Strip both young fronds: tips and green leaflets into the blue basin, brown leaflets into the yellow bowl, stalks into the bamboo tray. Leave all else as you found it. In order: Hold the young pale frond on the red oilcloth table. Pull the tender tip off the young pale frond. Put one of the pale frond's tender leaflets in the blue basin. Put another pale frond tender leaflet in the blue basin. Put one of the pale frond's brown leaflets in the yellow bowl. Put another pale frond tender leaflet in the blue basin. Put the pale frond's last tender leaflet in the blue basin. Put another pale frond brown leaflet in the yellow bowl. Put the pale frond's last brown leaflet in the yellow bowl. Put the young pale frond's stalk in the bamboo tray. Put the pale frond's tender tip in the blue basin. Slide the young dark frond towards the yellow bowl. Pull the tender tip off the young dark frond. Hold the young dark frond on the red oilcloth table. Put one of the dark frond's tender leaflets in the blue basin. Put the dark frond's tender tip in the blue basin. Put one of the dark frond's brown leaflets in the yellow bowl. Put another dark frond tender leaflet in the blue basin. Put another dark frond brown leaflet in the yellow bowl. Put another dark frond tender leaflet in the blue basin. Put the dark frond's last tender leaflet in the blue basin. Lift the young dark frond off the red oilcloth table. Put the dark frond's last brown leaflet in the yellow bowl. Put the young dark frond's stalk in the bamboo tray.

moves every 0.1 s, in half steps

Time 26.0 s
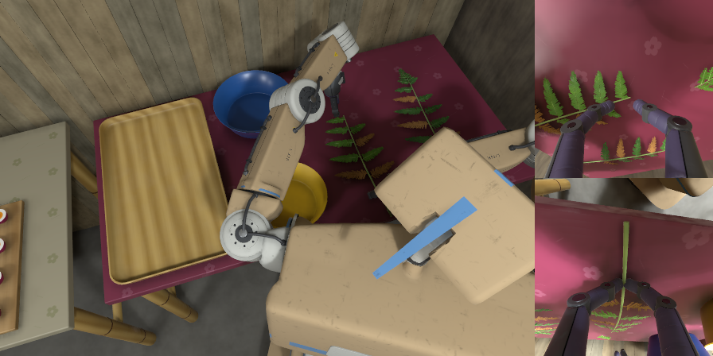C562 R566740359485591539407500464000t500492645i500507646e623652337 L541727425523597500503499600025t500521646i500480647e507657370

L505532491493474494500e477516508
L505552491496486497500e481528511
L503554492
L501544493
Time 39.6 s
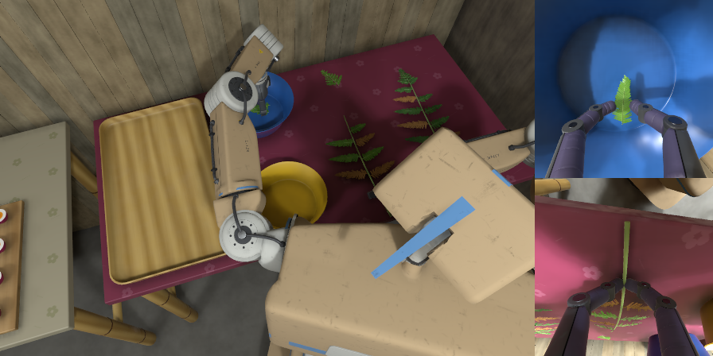C562 R566740359485591539407500464000t500492645i500508646e623652337 L483735435500599512475488596017t500516646i500482646e473655373

Le510506502
hold
hold
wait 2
L502496495
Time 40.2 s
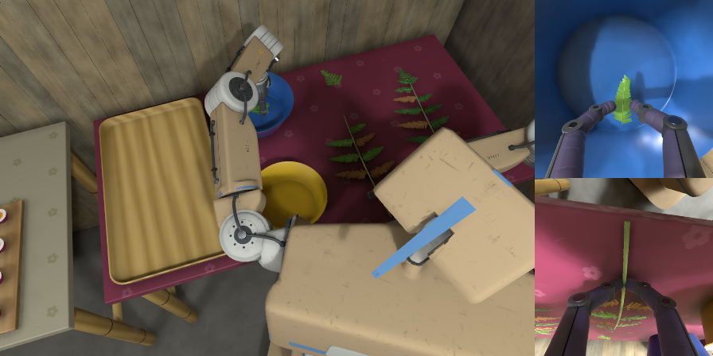C562 R566740359485591539407500464000t500492645i500508646e623652337 L483735435500599512475488596017t500516646i500482646e474655373

L504496494
hold
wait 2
Lt500496499i500506499
L500498496t500499500i500501500
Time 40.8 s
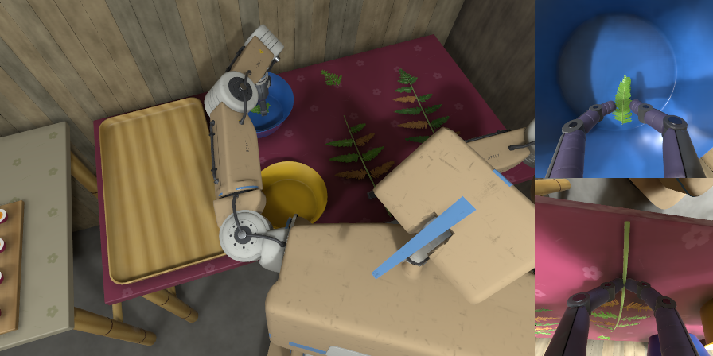C562 R566740359485591539407500464000t500492645i500508646e623652337 L484735435500599512475488596018t500516646i500482646e473655373

L500500496t500502500i500498500
L502496495t500504500i500496500
L509478491
L519456489
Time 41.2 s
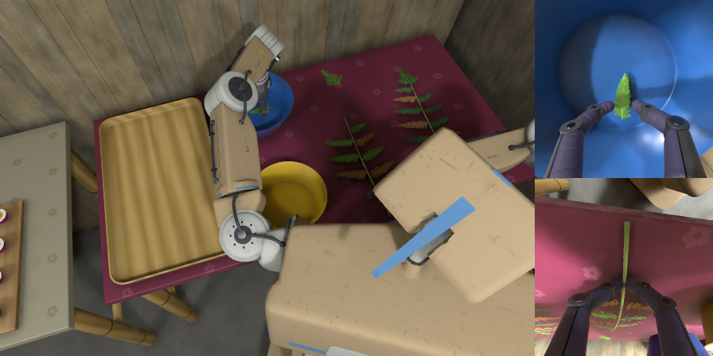C562 R566740359485591539407500464000t500492645i500508646e623652337 L484734435500599512475488596025t500520646i500478647e473654373

L539436484t500503500i500500499
L560428478499498498500i500501500
L578438472496496497500
L588452470496494495500
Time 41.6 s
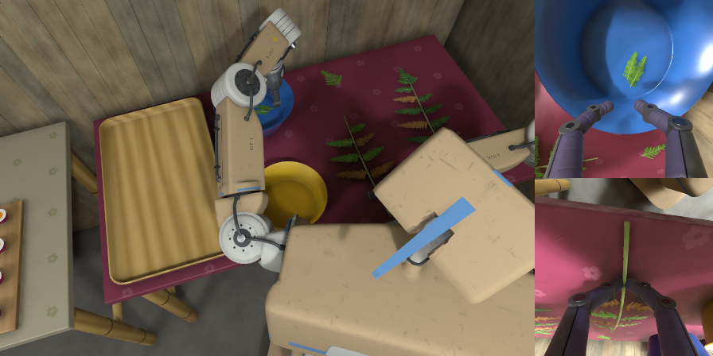C562 R566740359485591539407500464000t500492645i500508646e623652337 L496720432501599512474489596027t500522646i500478647e480646371

L593468467497492493500e549480492
L597476466497492493500e546480490
L597486466496492491500e549490492
L599494467495492489500
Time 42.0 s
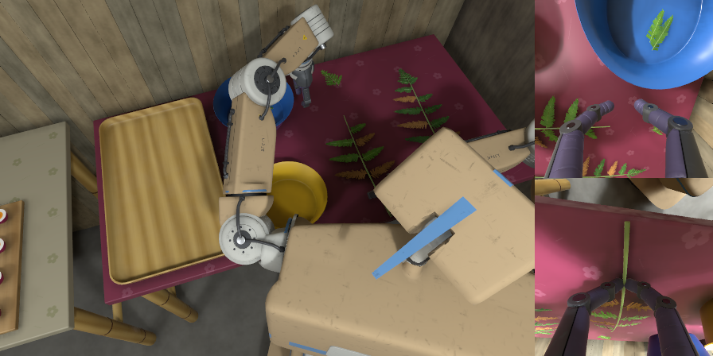C562 R566740359485591539407500464000t500492645i500508646e623652337 L517715425505599510468493594027t500523646i500479647e489642369

L597502468496492491500
L596510468496490491500
L596518468495490489500
L594528469497492488500
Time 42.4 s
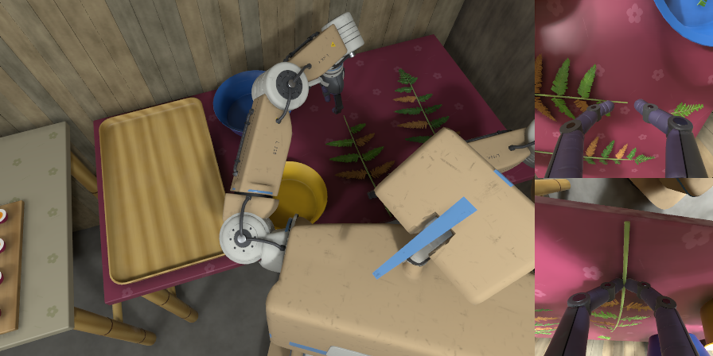C562 R566740359485591539407500464000t500492645i500508646e623652337 L539717419512599506461499592027t500523646i500479647e501645368

L586542471498492490500
L574556474497492493500
L551566481
L528570489
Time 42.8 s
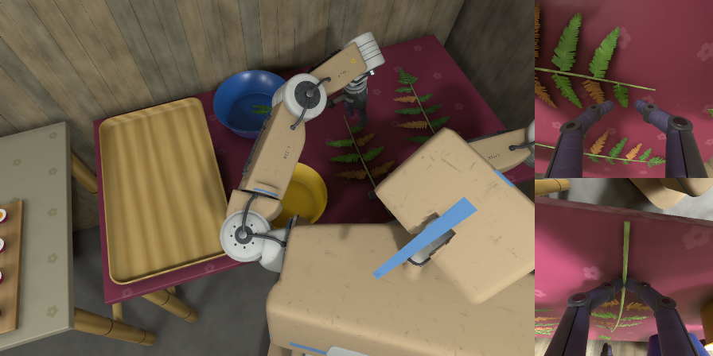C562 R566740359485591539407500464000t500492645i500508646e623652338 L555730414516599505456503590027t500523646i500479647e509654368

L508558494
L500542496
L498518496
L498504496502500499500
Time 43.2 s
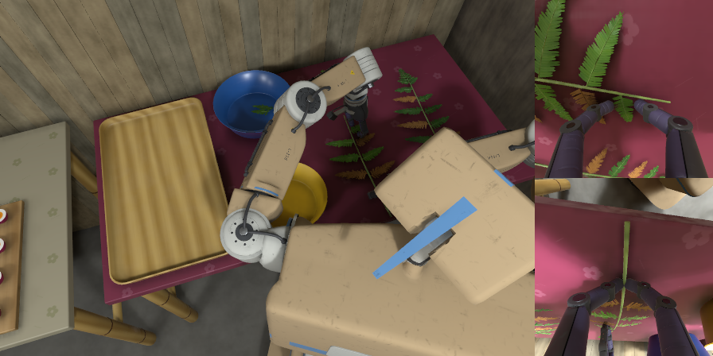C562 R566740359485591539407500464000t500492645i500508646e623652337 L557740414516599505456503590027t500523646i500479647e509660369

L498498496
hold
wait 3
L496498497
hold
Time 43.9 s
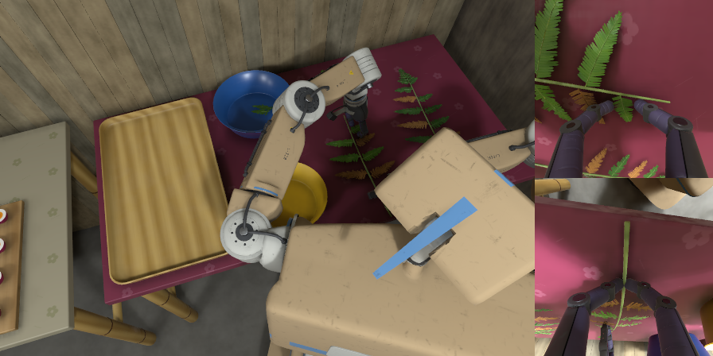C562 R566740359485591539407500464000t500492645i500508646e623652337 L556740414517598505456502590027t500523646i500479647e509660370

hold
hold
Lt500494500i500506500
hold
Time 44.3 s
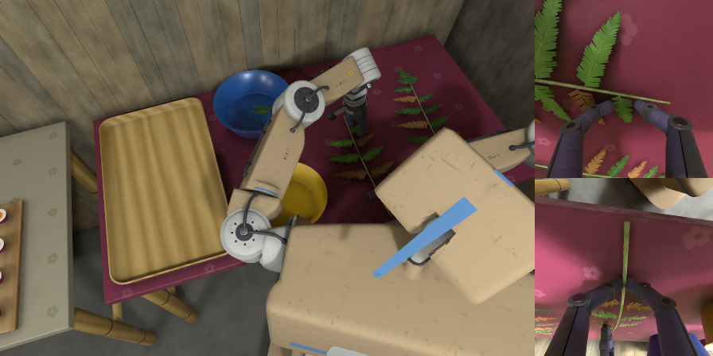C562 R566740359485591539407500464000t500492645i500508646e623652337 L556740414517598505456502590026t500522646i500479647e509660370

Lt500494500
Lt500498499i500503499
Lt500496498i500507497
hold
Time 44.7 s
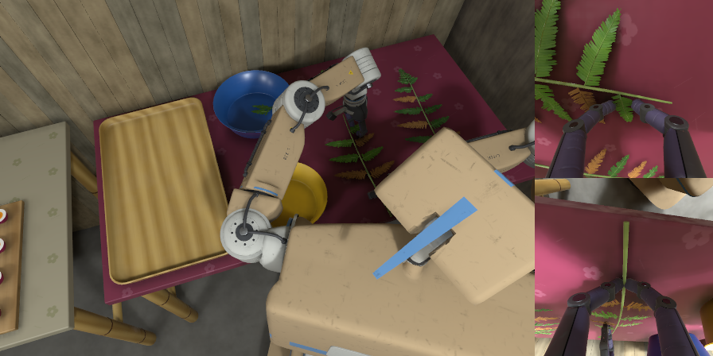C562 R566740359485591539407500464000t500492645i500508646e623652337 L556740414517598505456502590020t500518646i500482647e509660370

Lt500495499i500507498
Lt500495499
hold
hold
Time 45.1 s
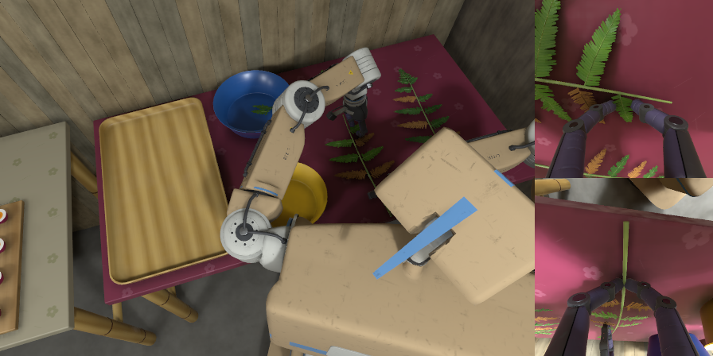C562 R566740359485591539407500464000t500492645i500508646e623652337 L556740414517598505456502590019t500518647i500482647e509660370

Lt500494498i500509497
Lt500492497i500513496
hold
Lt500492497
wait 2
L498496496
L497496499
L498496501
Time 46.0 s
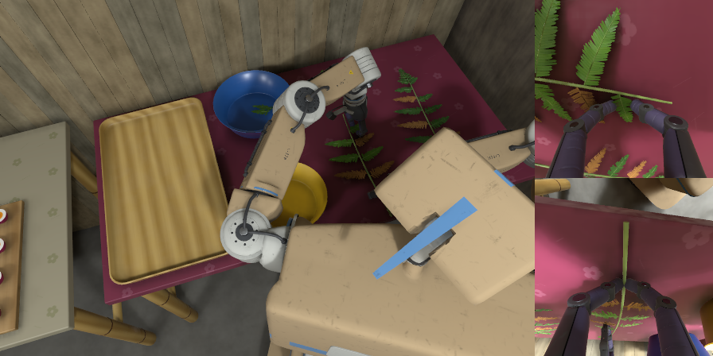C562 R566740359485591539407500464000t500492645i500508646e623652337 L556740414517598505456503590018t500517646i500482647e509660369

L496496502
L495496504
L496494506
L496492506
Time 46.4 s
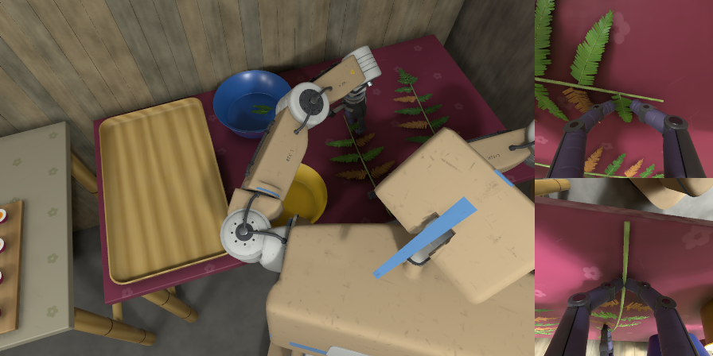C562 R566740359485591539407500464000t500492645i500508646e623652337 L556739416517598505456503590018t500517646i500482647e511660369

L494486505
L484470503
L470456503
L444444502502504504500
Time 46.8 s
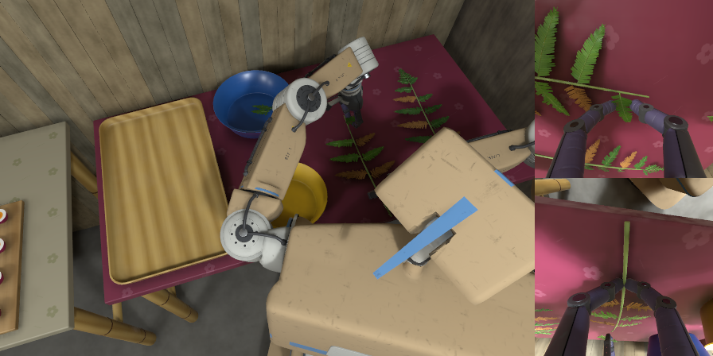C562 R566740359485591539407500464000t500492645i500508646e623652337 L551732418516598506457502590018t500517646i500482647e509657369

L418440505503508507500
L404444507503508507500
L402450508502508508500
Ri500481490 L399456510502510510500
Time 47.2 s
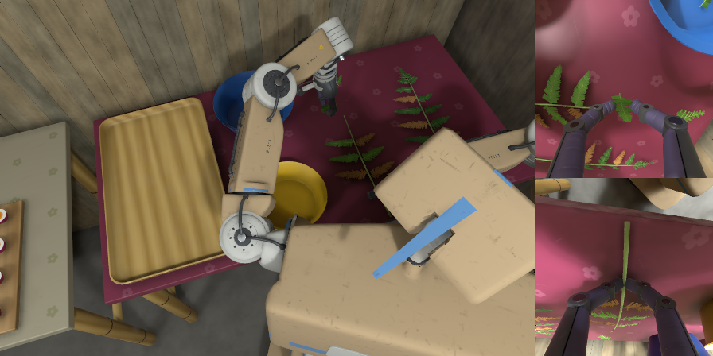C562 R566740359485591539407500464000t500492645i500508646e623652337 L530721421511599508463497593018t500517646i500482647e494647370

L399464510502510510500
L396472509502508510500i500514495
L392478511504508509500
L394488510504510509500
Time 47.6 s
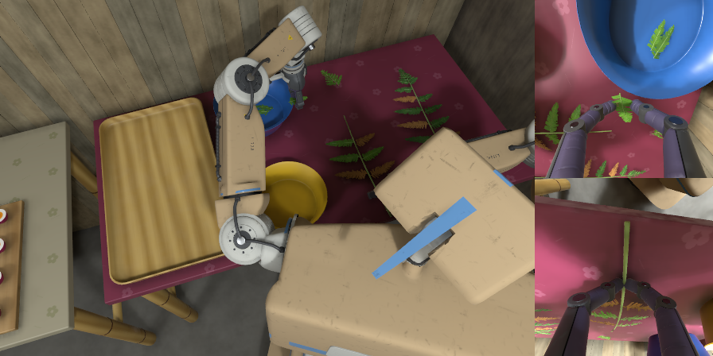C562 R566740359485591539407500464000t500492645i500508646e623652337 L507715425506599510470492595018t500517646i500482647e480642369

L392496511502510510500
L399512510502508510500e460500495
L403528510504506509500
L416550509503504505500
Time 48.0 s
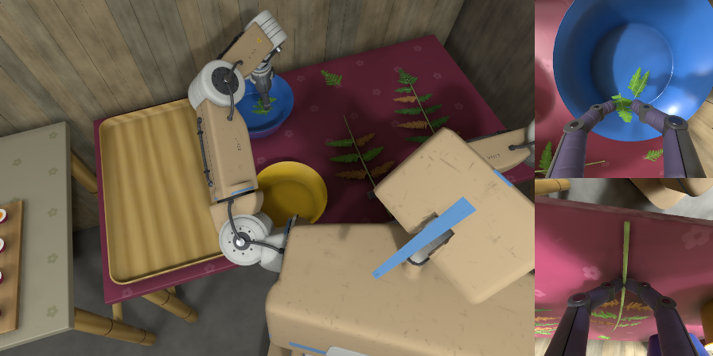C562 R566740359485591539407500464000t500492645i500508646e623652337 L485720428500599512476489596018t500517646i500482647e468642367

L433570507
L455570503e472552511
L478554499503500501500e483544510
L492528497
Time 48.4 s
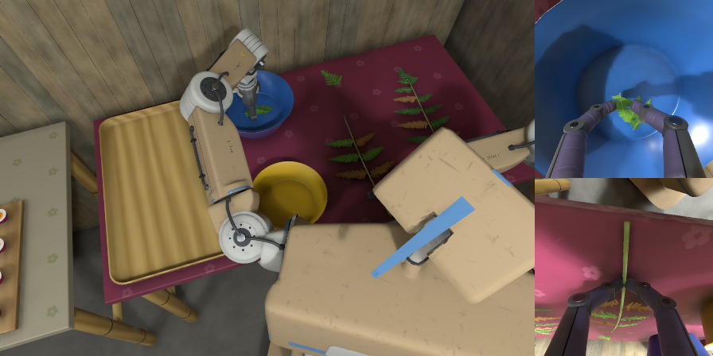C562 R566740359485591539407500464000t500492645i500508646e623652337 L476734429500599512477489597018t500517646i500482647e461651369

L500506496
hold
hold
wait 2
L504496498
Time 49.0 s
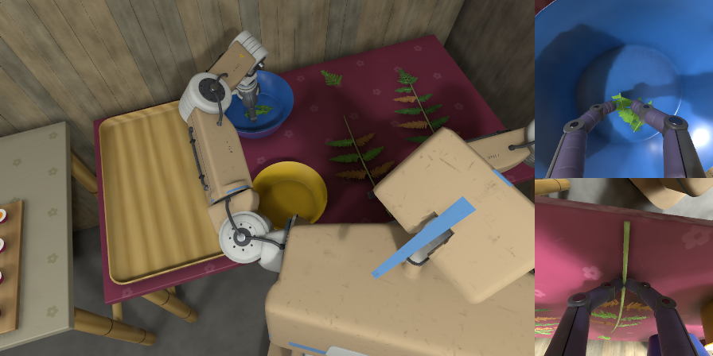C562 R566740359485591539407500464000t500492645i500508646e623652338 L476735429500599512476488596018t500517646i500482647e461652369

hold
L503496496
hold
hold
Lt500495498i500510496
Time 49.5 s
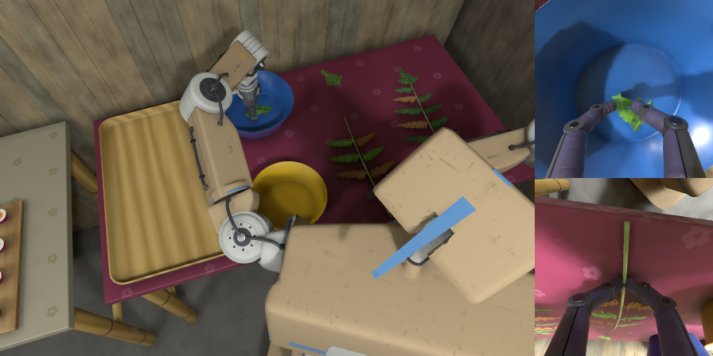C562 R566740359485591539407500464000t500492645i500508646e623652338 L476735429500599512476488596018t500517646i500482647e461652369

L501498497t500498500i500504499
L501500497t500501500i500499500
L503496496t500503500i500496500
L508476494t500504499i500495500
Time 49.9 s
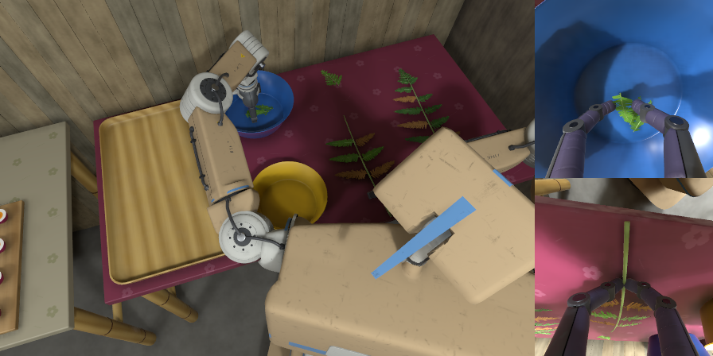C562 R566740359485591539407500464000t500492645i500508646e623652338 L476735429500599512476488596022t500519646i500481647e461652369

L519454489t500506499i500494499
L540436481t500503500i500497500
L561430474498502501500
L575438467496504502500
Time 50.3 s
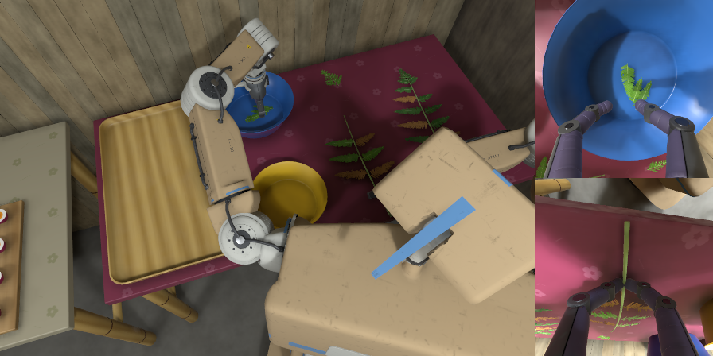C562 R566740359485591539407500464000t500492645i500508646e623652337 L484723426500599512477488597031t500524646i500476647e464645368

L585452465494506501500i500501500e554468497
L594464460493508499500e560468496
L596474459493508499500e564478499
L594484460494510501500e568484499
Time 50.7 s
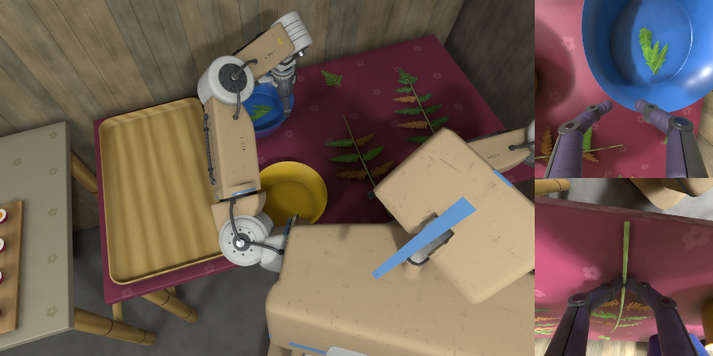C562 R566740359485591539407500464000t500492645i500508646e623652337 L504715418500600508482492598030t500523646i500477647e475638367

L596494459494510501500e571492500
L599502460493510499500e573502501
L599510460491510500500
L592518461493510499500
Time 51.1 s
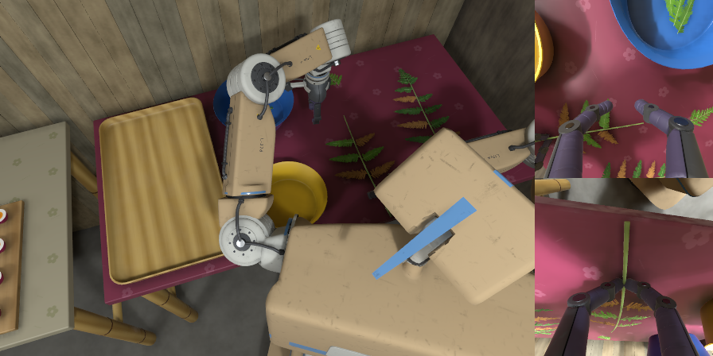C562 R566740359485591539407500464000t500492645i500508646e623652337 L525716410500600503490497599030t500523646i500477647e490637366

L592526461493510499500
L585540465493510499500
L578556468496508500500
L550566479497504499500
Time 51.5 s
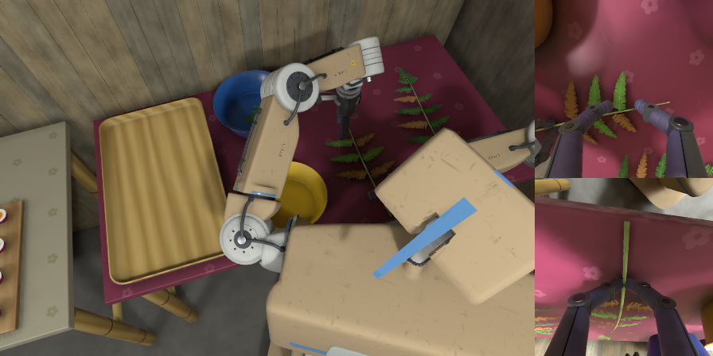C562 R566740359485591539407500464000t500492645i500508646e623652337 L544725403499600498497502600030t500523646i500477647e505644366

L526572485
L510560493
L503542496
L499520498
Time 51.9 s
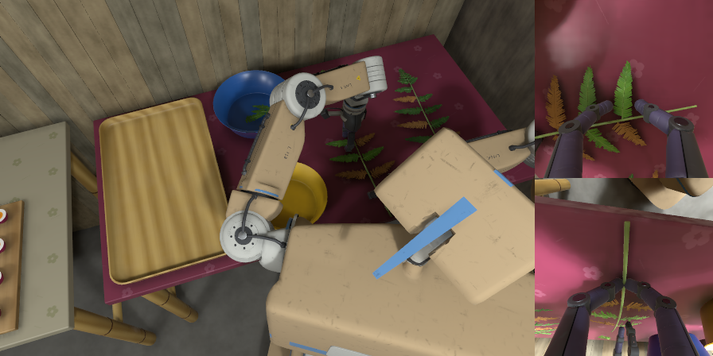C562 R566740359485591539407500464000t500492645i500508646e623652337 L548738401500600497498503600030t500523646i500477647e508652368

hold
hold
L498496496
hold
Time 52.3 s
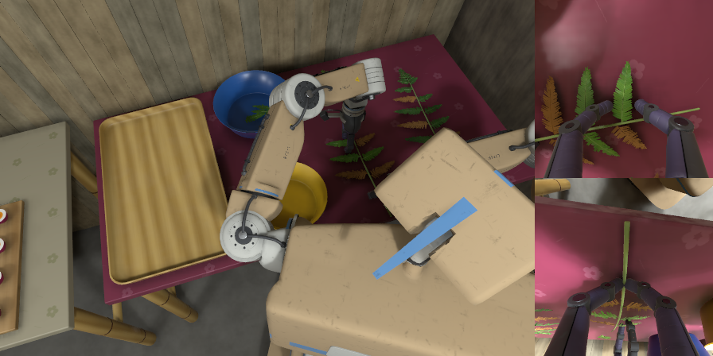C562 R566740359485591539407500464000t500492645i500508646e623652337 L548739401500600497498503600030t500523646i500477647e507653368

hold
hold
hold
L496498497
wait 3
Lt500495500i500506500
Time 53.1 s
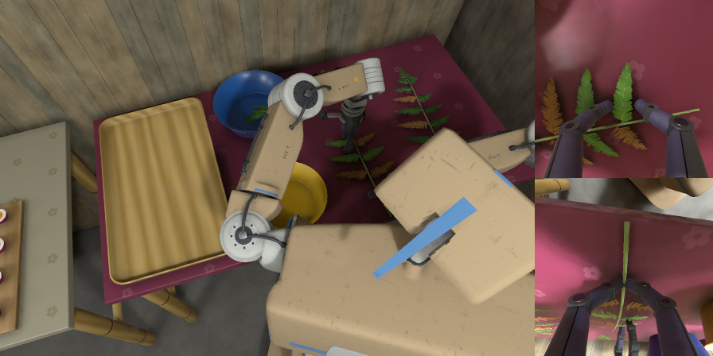C562 R566740359485591539407500464000t500492645i500508646e623652337 L547739401500600497498503600030t500523646i500477647e507653368

hold
Lt500495500i500506500
Lt500495500
Lt500497499i500506498
